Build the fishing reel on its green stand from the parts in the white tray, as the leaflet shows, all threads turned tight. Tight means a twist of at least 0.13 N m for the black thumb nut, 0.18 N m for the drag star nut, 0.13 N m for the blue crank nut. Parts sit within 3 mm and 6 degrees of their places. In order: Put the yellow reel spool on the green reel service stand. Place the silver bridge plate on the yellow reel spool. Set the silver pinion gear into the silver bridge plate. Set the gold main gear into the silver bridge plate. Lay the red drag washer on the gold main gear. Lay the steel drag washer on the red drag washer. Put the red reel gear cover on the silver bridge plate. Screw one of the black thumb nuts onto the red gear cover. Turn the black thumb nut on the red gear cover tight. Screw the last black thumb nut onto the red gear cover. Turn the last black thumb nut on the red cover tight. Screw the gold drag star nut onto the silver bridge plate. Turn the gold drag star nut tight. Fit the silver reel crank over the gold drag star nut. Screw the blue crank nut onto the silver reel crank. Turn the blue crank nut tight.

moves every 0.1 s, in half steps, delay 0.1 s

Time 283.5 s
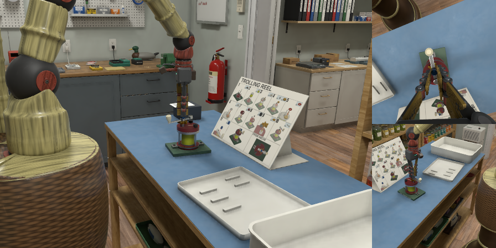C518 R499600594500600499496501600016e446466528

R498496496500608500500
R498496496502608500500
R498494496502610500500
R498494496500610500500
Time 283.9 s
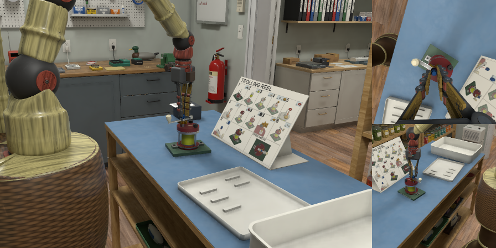C518 R498600594500600499570500572016e446466528

R498494496500610500500
R498494496500610500500
R498494496502610500500
R498494496502602500510
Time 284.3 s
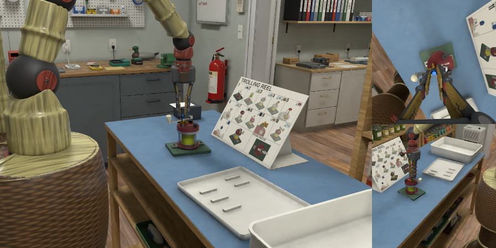C518 R498600594500600499600500497016e446466528

R498494496500568500509
R498494496500528500500
R498494496500508500500
hold
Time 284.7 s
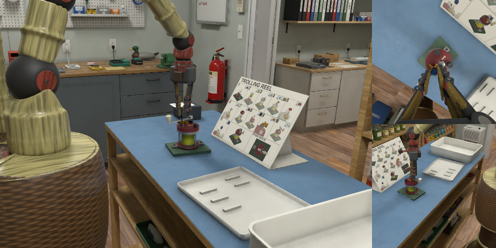C518 R498600594500600500590500457024e446466528

hold
hold
hold
hold
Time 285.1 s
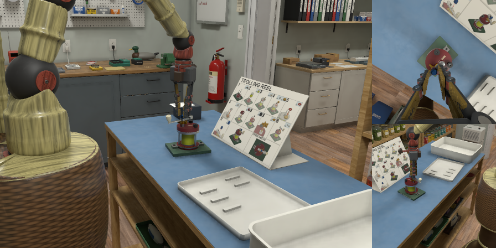C518 R498600594500600499590500456025e446466528

R498494496500454500500
R498492496500408500500
R500492498500392500500
R500494498500390500500
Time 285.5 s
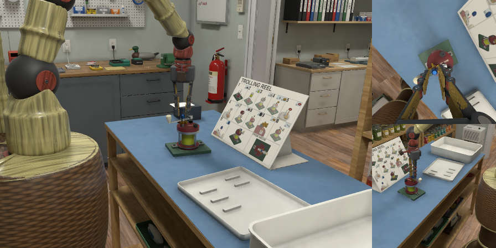C518 R498599594500600499600500498025e446466528

R500498498500390500500
R500498496500390500500
R500496496500390500500
R500496496500390500500
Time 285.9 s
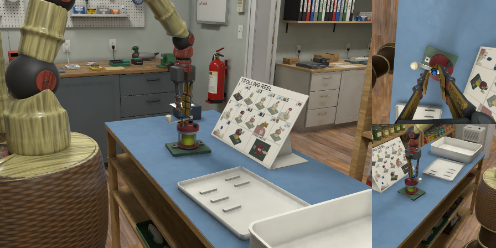C518 R498599594500600500569500573025e446466528

R500496496500392500500
R500496496500392500500
R500496498500390500500
R498496498500390500500
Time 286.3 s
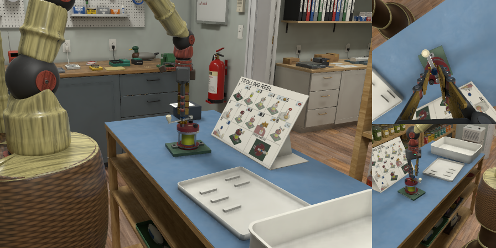C518 R498599593500600500494500600025e446465528

R498496498500390500500
R500496498500390500500
R500496498500392500500
R500496496500392498500
